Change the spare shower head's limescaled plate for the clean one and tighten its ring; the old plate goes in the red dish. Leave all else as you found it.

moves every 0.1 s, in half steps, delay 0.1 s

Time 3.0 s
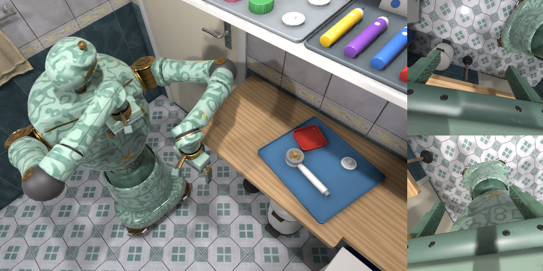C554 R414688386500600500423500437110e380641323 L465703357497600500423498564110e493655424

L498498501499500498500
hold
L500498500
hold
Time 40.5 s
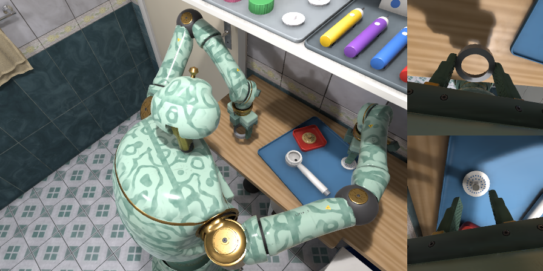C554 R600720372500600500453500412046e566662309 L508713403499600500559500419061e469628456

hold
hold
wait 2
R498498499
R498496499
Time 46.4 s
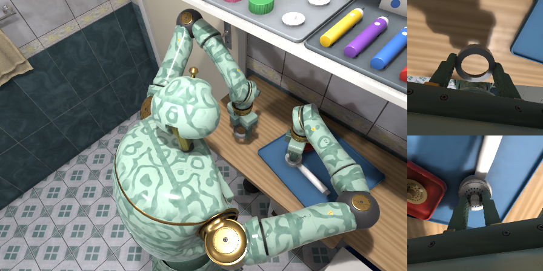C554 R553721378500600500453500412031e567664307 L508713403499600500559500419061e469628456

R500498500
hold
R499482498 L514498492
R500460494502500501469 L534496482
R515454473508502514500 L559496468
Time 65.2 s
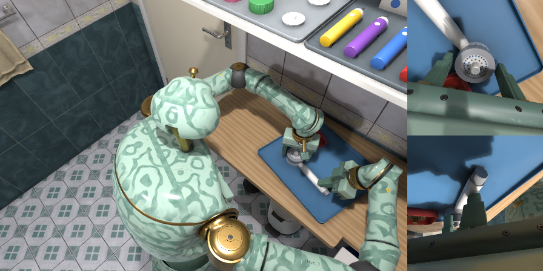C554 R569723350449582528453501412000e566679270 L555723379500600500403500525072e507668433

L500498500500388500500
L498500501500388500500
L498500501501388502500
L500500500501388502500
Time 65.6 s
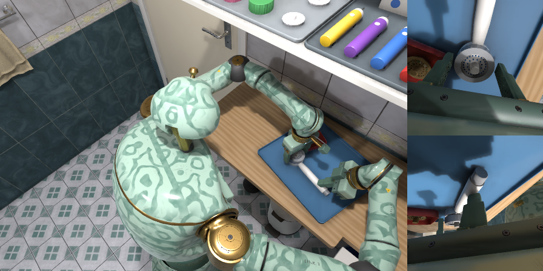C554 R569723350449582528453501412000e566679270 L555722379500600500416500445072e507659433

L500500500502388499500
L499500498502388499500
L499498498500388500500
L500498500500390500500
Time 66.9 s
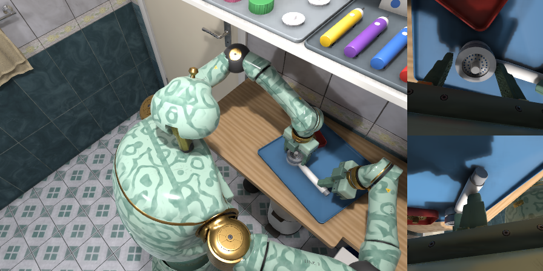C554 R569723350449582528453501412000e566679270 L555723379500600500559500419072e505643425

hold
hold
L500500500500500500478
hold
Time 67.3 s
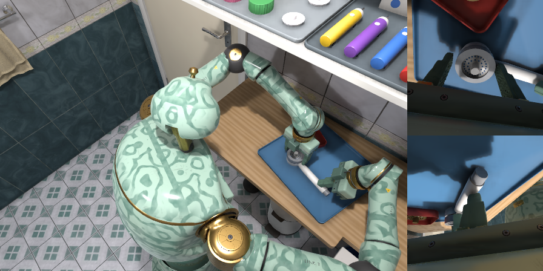C554 R569723350449582528453501412000e566679270 L555722379500600500559500419072e505643425

hold
hold
L500500500500506500500
L500500500500530500500
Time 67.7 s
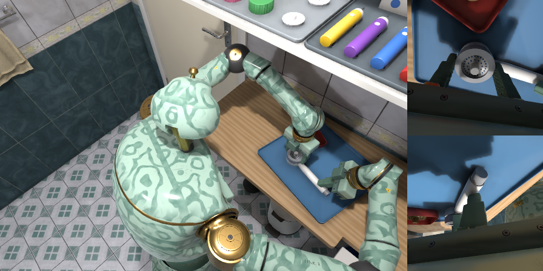C554 R569723350449582528453501412000e566679270 L555722379500600500559500419061e505643425

L500500500500560500500
L500500500500584500500
L500500500500598500500
L500500500498604501500
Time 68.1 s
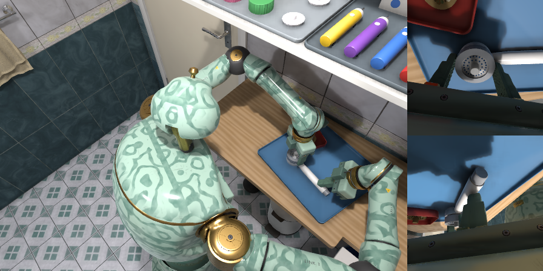C554 R569723350449582528453501412000e566679270 L555722379500600500515500401061e506647428

L500500500498606501500
L500500500498606501500
L501500502500604500500
L501500502500604500500
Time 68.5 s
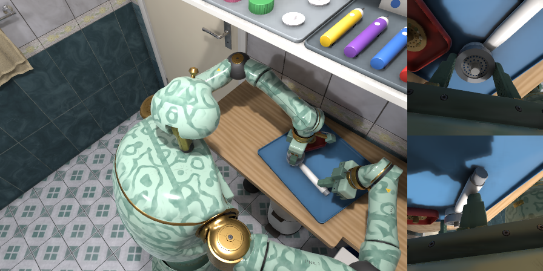C554 R569723350449582528453501412000e566679270 L555723379500600500441500419061e507656431

L500500500500606500500
L500500500500606500500
L500500500501604502500
L500500500501604502500
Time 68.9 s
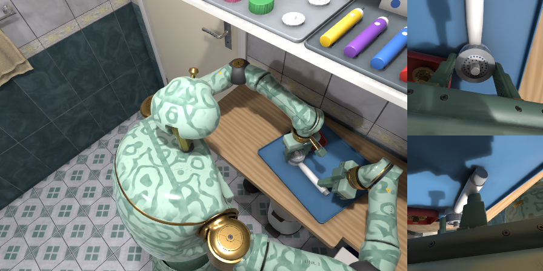C554 R569723350449582528453501412000e566679270 L555723379500600500402500483061e507664433

L500500500500606500500
L500500500498606501500
L500500500498604501500
L500500500500606500500
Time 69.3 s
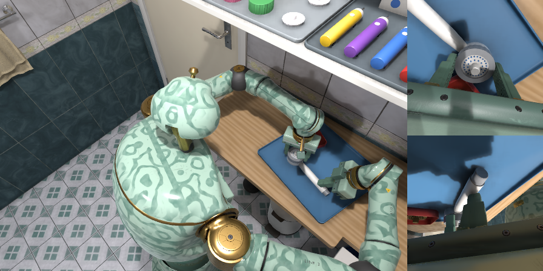C554 R570723350449582528453501412000e566679270 L555723379500600500417500556061e507672433

L500500500500606500500
L500500500500604500500
L499500498500604500500
L499498498500592500500
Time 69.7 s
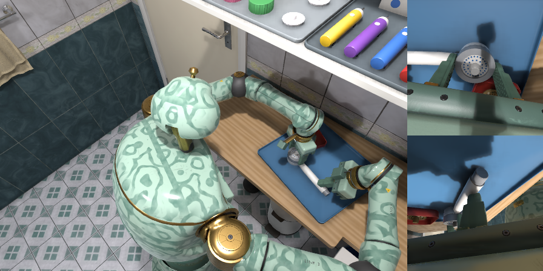C554 R569723350449582528453501412000e566679270 L555723379500600500480500598061e507680432

L499500498501580502500
L501498498500564500500
L501500498500550500500
L499498498500542500500
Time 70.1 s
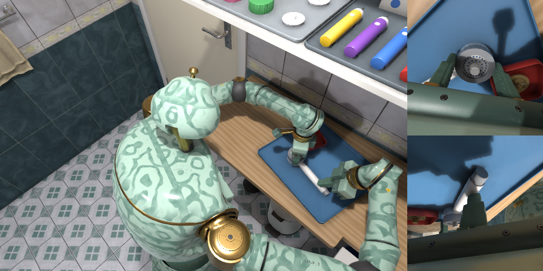C554 R569723350449582528453501412000e566679270 L555723380500600500533500594061e507684431

L499500496498534501500
L499500496498520501500
hold
hold
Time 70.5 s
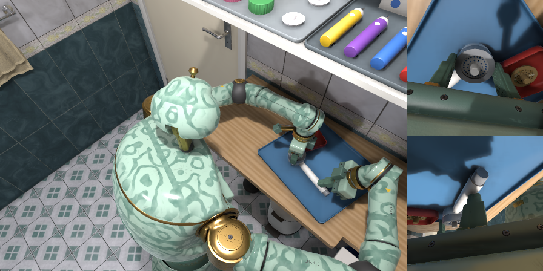C554 R569723350449582528453501412000e566679270 L556723380500600501549500587060e507686430

L500500500500500500500
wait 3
L499500498500500500520
hold
hold
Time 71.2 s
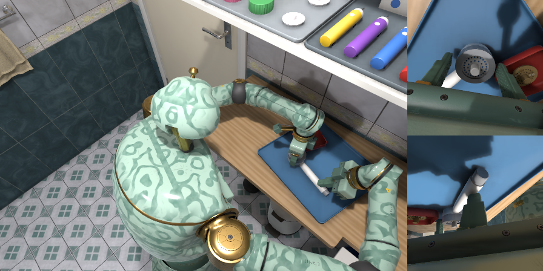C554 R569723350449582528453501412000e566679270 L555723380500600500550500587080e507686430

hold
L500498500
R499494498 L499480498500504500500
R499474498 L497460497500506500530
R500446492 L482442503
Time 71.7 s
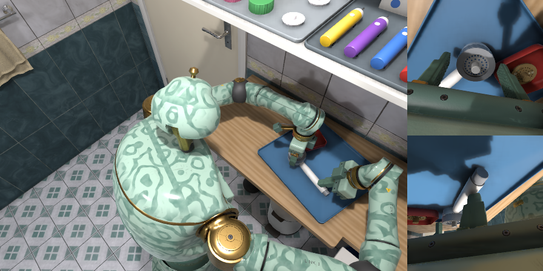C554 R570722350449582527453500412000e566679270 L556720379500600500551500586084e508685430

R499428482500500500540 L460434514
R500434465500500500540 L439444526
R504450449500500500540 L428464532
R506468450498498501540 L435482526
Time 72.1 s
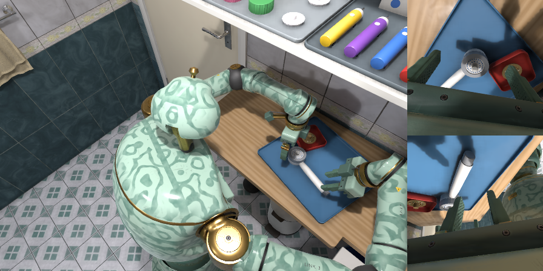C554 R570709344450582528452501412051e565673266 L546709383501600500552499586110e505674437

R505480461498498501540 L451490519
R502492479500500500531 L472494510
R500496492 L489498505
hold
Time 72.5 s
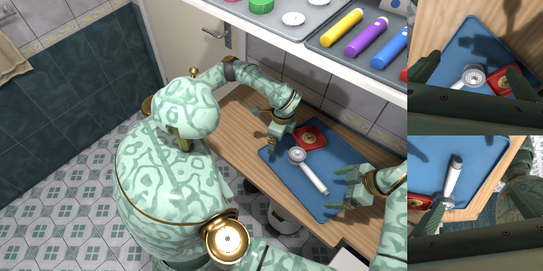C554 R571706337450582527453500412110e563670261 L538706386501600500552500586110e500671445

hold
hold
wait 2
L498498499
hold
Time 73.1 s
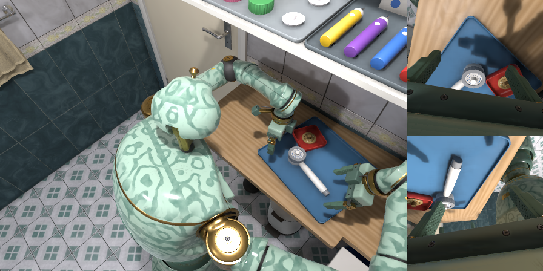C554 R571705337449582527453500412110e563670260 L538707386500600500552500586110e500671445

hold
hold
hold
hold
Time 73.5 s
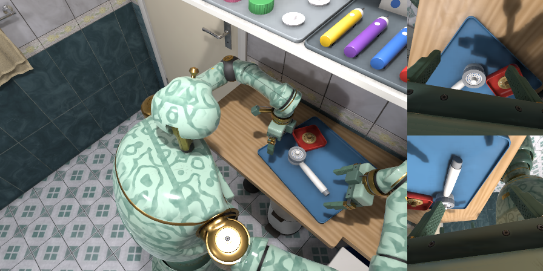C554 R571705337449582527453500412110e563670260 L538706386500600500552500586110e500671445

hold
hold
hold
hold
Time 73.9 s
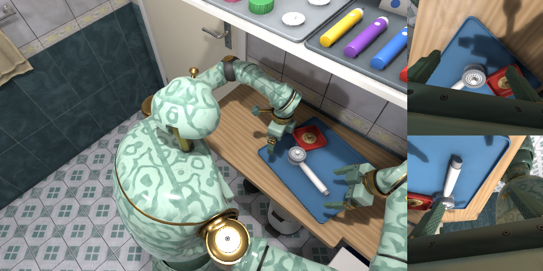C554 R571706337449582527453500412110e563670260 L538706386500600500552500586110e500671445

done
